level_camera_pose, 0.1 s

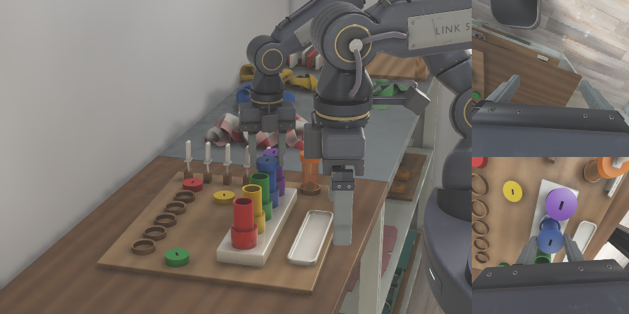R 50 616 1504, 0 100 0, 100 0 8, 46. L 119 433 880, 0 100 0, -7 0 -100, 110. Base. Camera 758, -1 37 93, 100 2 0
R513654626500600500600500508046 L530608470500600500493500400110 B500500500

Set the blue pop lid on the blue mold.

R512656626499600500600501508065
